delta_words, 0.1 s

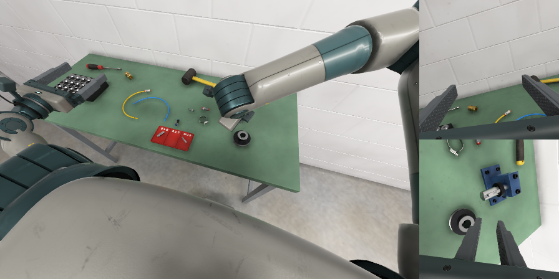R 124 414 352, 29 81 50, 59 -57 58, 30. L -447 305 461, 26 7 96, 96 13 -27, 128. Camera 1423, 0 86 51, 100 0 0

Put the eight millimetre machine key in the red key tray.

R left 6 up 5 away 22 tipaway 7 cw 18 tipleft 14 close 6 L right 0 tipaway 0
